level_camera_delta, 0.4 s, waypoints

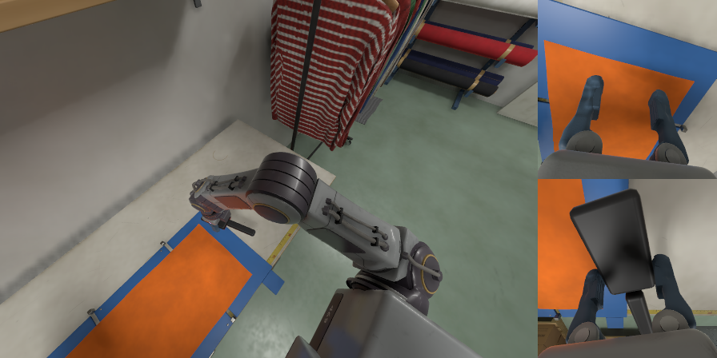R -164 600 196, 0 100 0, 38 0 92, 53. L -484 583 -287, -5 100 -7, -79 0 62, 50. Base. Head -52 59. Camera 1559, 0 86 51, 100 0 0

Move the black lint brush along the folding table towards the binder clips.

R540509574500448500490 L500500500 B500500500
